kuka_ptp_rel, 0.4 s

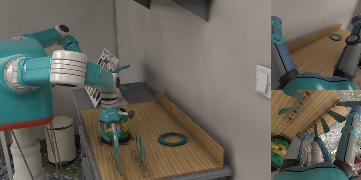R joints 78 95 -92 137 -94 67 64, 304 -358 946, 1 0 -100, -100 9 -1, 8, tips 0 -12 123, 93 0 111, 0 10 123, -92 0 112. L joints 83 65 -113 118 -58 -40 -80, 511 141 1012, 70 -70 -14, -43 -57 70, 126, tips 0 94 109, 92 0 111, 0 -94 110, -95 0 109. Torso joints 474. Base. Camera -1 -1533 1492, 31 91 -29, 94 -34 -4

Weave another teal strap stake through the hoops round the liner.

R: PTP_REL {A1 0.33, A2 0.13, A3 0.26, A4 -0.04, A5 0.55, A6 0.34, A7 -0.21}
R: GRIP(0.2)
R: SET_thumb({thumb_x 0.0, thumb_y 5.6, thumb_z 0.2})
R: SET_middle({middle_x 0.0, middle_y -5.4, middle_z 0.3})
